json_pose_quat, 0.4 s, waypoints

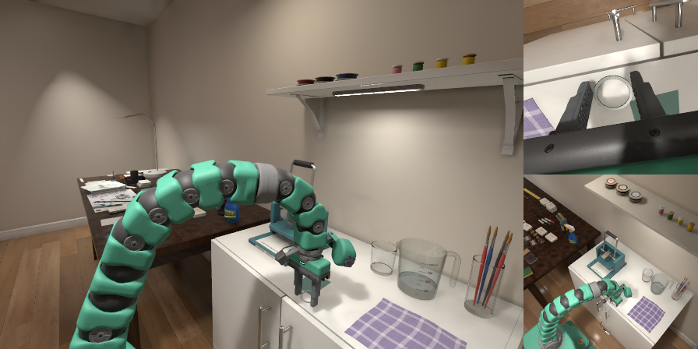R 507 -187 33, -1 0 -100, -2 100 0, 47. Camera 26 -599 498, 60 77 -21, 79 -61 2
{"arm": {"position": [0.507, -0.187, 0.033], "rotation": [0.003, 0.008, -1.000, 0.000], "gripper": 0.047}}

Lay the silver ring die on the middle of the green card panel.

{"arm": {"position": [0.572, -0.141, 0.033], "rotation": [0.002, 0.033, -0.999, -0.002], "gripper": 0.044}}
